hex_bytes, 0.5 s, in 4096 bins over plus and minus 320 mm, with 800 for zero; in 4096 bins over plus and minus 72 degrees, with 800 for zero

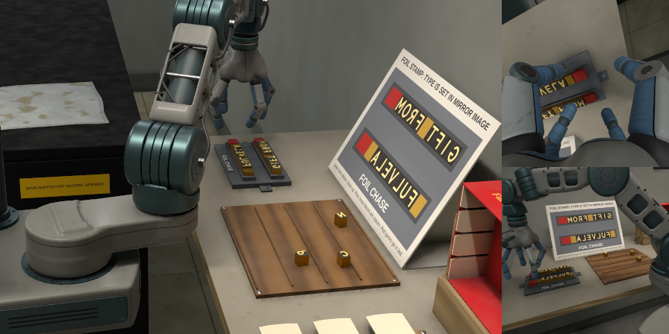R 9 678 1723, 0 100 0, 81 0 58, 90, tips 0 -56 158, 70 0 159, 0 54 158, -33 0 155. Base. Camera 758, 2 42 91, 100 -5 0

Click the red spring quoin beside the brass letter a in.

7286535BF80080080000080076C7FE8908007FE8008998007488007FC800800800
